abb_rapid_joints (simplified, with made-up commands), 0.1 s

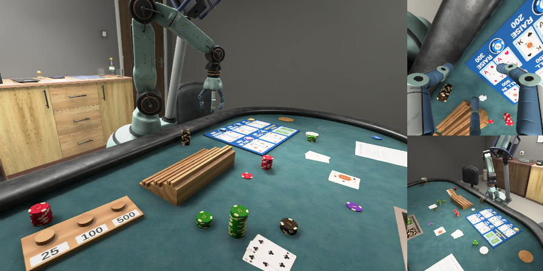R joints -53 -15 130 -12 58 49, 184 215 905, 0 0 -100, 98 17 0, 89, tips 0 -53 147, 45 26 147, -46 26 146. Torso joints 94. Base. Camera 776 -656 1148, -55 76 -35, 80 60 5
MoveAbsJ [-53.3,-15.3,130.2,-12.2,57.8,49.2], v10, fine, tool0;
g_MoveTo 89.3;
Set_thumb [0.0,-52.9,146.6];
Set_index [45.5,26.1,146.7];
Set_middle [-45.7,26.0,146.3];
Set_torso [94.3];
Set_base [0.0,0.0,0.0];

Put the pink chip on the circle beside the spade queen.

MoveAbsJ [-58.5,-20.8,132.8,-12.0,62.1,53.6], v300, fine, tool0;
g_MoveTo 89.2;
Set_thumb [0.0,-52.9,146.1];
Set_index [45.7,26.6,146.7];
Set_middle [-46.1,26.1,146.3];
Set_base [-0.1,0.0,0.0];
